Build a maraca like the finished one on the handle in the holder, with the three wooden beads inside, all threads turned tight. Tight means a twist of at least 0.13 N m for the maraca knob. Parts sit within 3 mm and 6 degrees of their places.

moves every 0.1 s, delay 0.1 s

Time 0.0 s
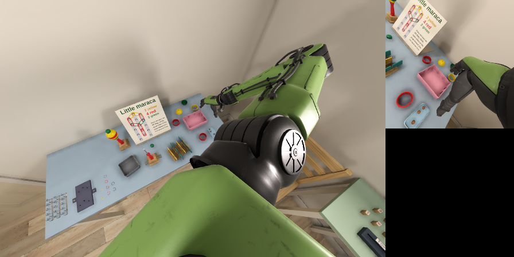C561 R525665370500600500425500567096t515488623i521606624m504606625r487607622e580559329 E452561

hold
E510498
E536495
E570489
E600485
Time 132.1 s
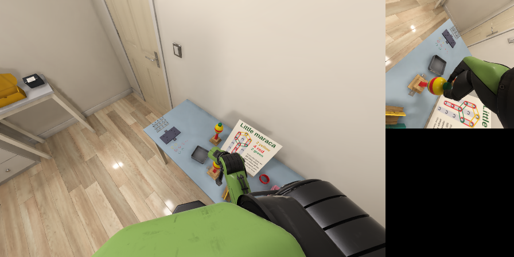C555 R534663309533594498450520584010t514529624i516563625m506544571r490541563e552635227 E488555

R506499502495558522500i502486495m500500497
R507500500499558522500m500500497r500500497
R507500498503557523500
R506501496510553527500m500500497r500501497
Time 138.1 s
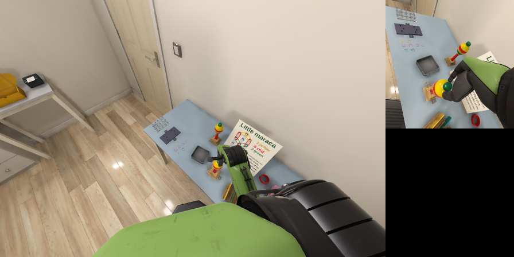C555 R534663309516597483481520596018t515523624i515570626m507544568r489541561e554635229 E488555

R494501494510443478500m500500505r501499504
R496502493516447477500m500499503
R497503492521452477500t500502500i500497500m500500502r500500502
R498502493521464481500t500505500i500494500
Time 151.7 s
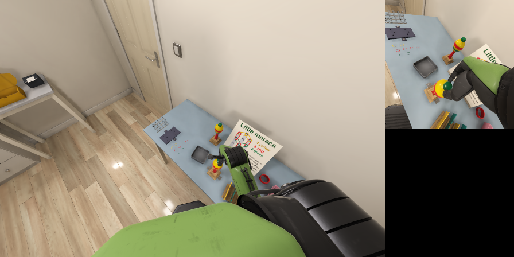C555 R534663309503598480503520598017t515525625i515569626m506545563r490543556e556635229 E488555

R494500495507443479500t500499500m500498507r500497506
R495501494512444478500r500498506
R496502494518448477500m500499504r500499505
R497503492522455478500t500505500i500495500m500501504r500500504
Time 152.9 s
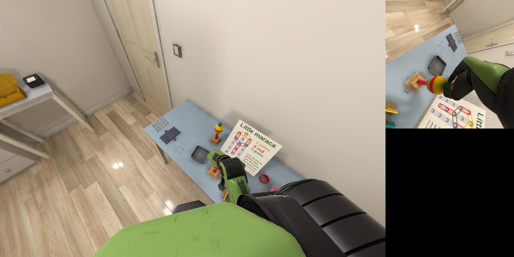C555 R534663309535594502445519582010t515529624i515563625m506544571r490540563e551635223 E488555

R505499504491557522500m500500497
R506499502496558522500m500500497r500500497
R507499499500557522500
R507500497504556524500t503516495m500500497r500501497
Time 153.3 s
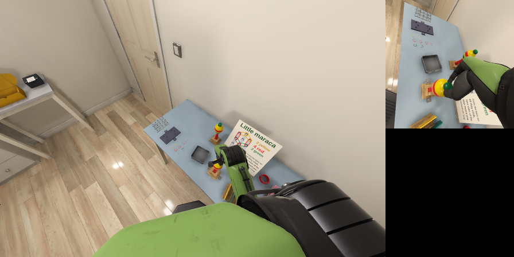C555 R534663309495598480515520597009t515529624i515563625m507544568r490540559e558634229 E488555

R506501496511552527500
R505502494516544529500t503515496i502487496m500500497r500501498
R504501495512527520500t502516496i502485496m500501497r500501498
R502500498505511509500r500501499
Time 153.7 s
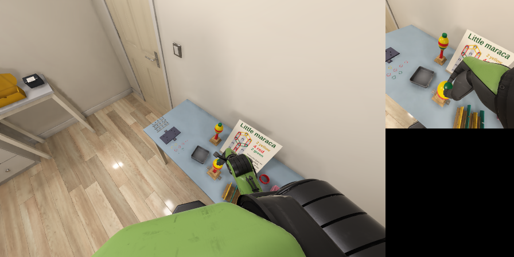C555 R535664308458590509560520577009t515529624i515563625m507544565r490541557e568628215 E488555

Rt502516495r500501499
Rt502511497i502489497r500501499
Rt502507498i501493498r500501500
hold
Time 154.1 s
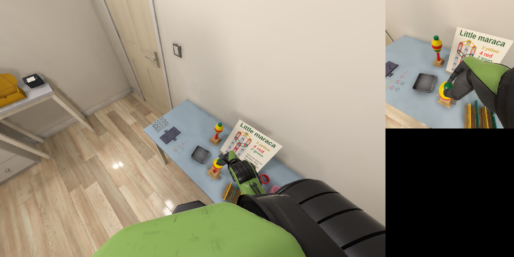C555 R535663308456589512563521575010t515529624i515564626m507545563r490543555e569627215 E488555

Rm500500501r500500501
Ri501493498
Rt501506499i501495499
R499500500498497497500t500502500i500498500
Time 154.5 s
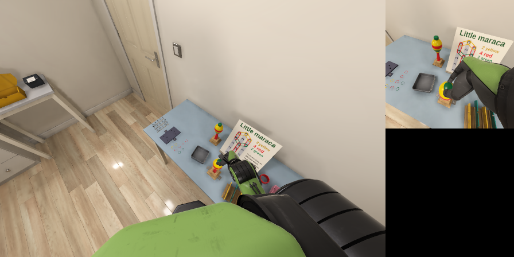C555 R535663308456589512563521575011t516529624i515564626m507545564r490543556e569627215 E488555

R498500501495493493500t500499500i500501500m500500499
R496499503491481485500t500498500i500502500
R495499505487466478500t500497500i500503500
R494499505489454475500t500496500i500504500
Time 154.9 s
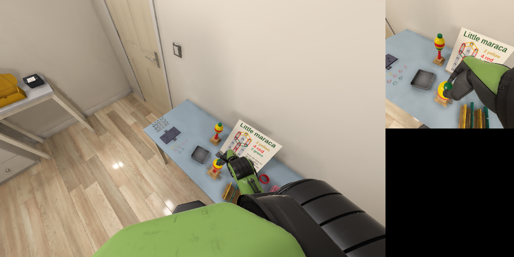C555 R535663309473596492545520587014t516526625i515566626m507545563r490543556e562632224 E488555

R493500504493447476500t500498500m500500502r500499501
R493500500498443477500m500499506r500498505
R494500497502442478500r500499505
R495500495507443478500m499500506r500499506
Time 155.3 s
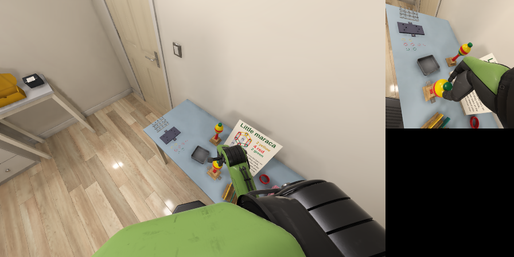C555 R534663309513597482486520597018t515524625i515569626m507544567r490541559e554635229 E488555

R495501494511444478500m500500502r500499505
R496502493517448477500m500500502
R497503493522454478500t500504500i500495500m500500504r500500502
R498503493520467482500t500506500i500493500r500500501
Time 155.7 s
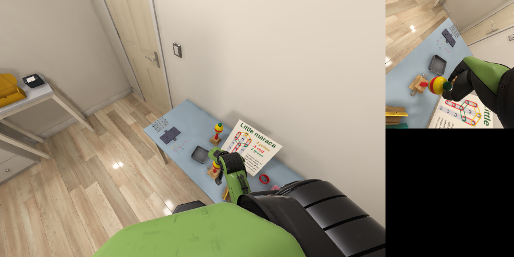C555 R534664308545584530423519561016t516525625i515569626m507544571r490540565e550632213 E488555

R499501495514481489500i500493500
R499500500503495497500t499505500
R500499503493508505500t500505499i501493498
R501498507484524514500t501511497i502487496m500500497r500500497
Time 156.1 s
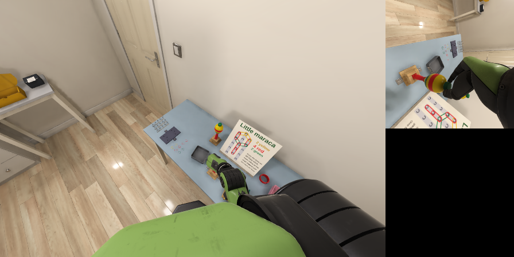C555 R533664308546577544417521551011t515528625i515565626m506544574r490540566e549630209 E488555

R502498508478540520500t502516495i503483494
R503498508479550523500m500500497r500500497
R504498506484555523500t502518495i502483495m500500497r500500497
R506499504490557522500m500500497
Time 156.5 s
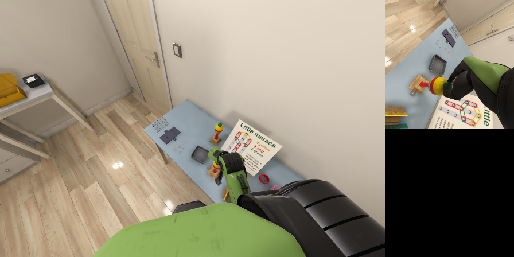C555 R534663309528596491459520589010t515529625i516563625m506544570r490540562e552635227 E488555

R506499502495557521500m500500497r500500497
R506500499500557522500
R507500497505557524500t503516495i502486495m500500497r500501497
R506501495511553527500t503517495i502484495m500500497
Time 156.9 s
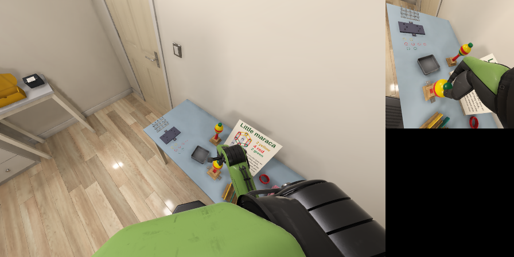C555 R535663309484597484531520593010t514529625i515563626m507544567r490541559e560634227 E488555

R506502494515545529500t504518494i503484494m500500497r500501498
R504501495512529521500m500501497r500501498
Rt503517495
Rt502515496i502486496r500501499
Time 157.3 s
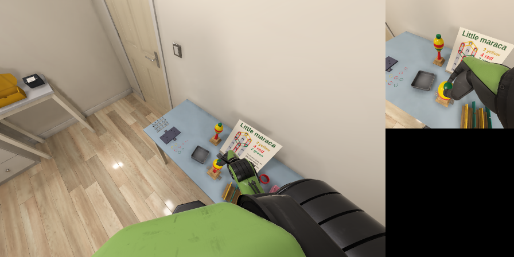C555 R535663308456589512563521575010t515529624i516563626m507545563r490542556e568628216 E488555

R499500502500500500500t501510498i501490498r500501499
Rt501508498i500492498r500501500
Rm500500501r500500501
hold
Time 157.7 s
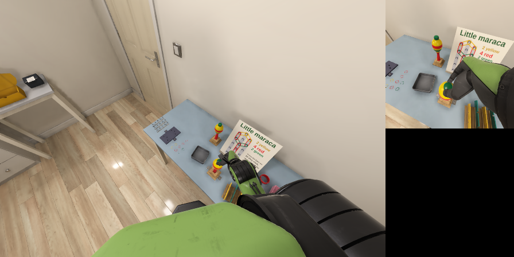C555 R535663308456589512563521575011t515529625i515564626m507545563r490543556e569628215 E488555

hold
R499500501498497497500t501505499i501495499
R498500502495492493500t500501500i500499500m500500499
R496499503491479484500t500499500i500501500r500500499
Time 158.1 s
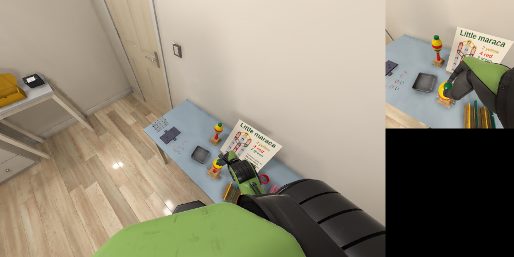C555 R535663309459591507560520578012t516528625i515564626m507545563r490543557e567629217 E488555

R495499505487465477500t500498500i500503500
R493499505489453475500t500497500i500504500
R493500503493446476500t500495500i500506500m500500502r500499502
R493500500498443477500t500498500i500503500m500499507r500499505
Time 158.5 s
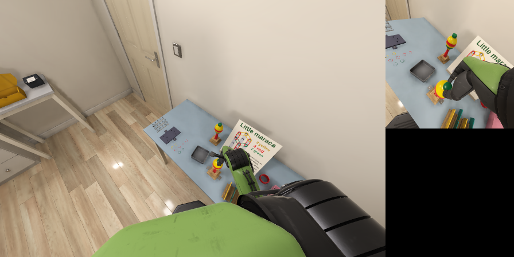C555 R534663309497598480512520597018t516524625i515569626m507545563r490542556e558634228 E488555

R494500497502442478500i500501499m500498508r500499506
R494501495507443479500m500499507r500499506
R495502494512444478500m500500502r500499505
R496502493518448478500m499500502
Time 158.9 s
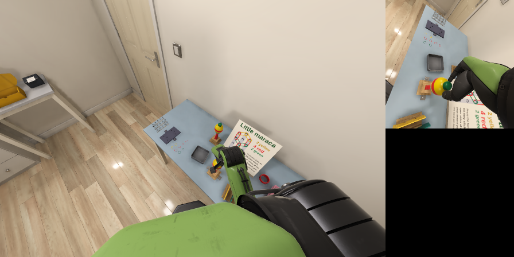C555 R534664309537593503443520580018t516524625i515570625m507543571r490541564e551635223 E488555

R497502492522455478500t500506499i500497500m499500503r500500502
R498502493520469483500t500507499i500496500r500500501
R499501496514483490500i500496500
R500500500503497498500t499504500i500496500
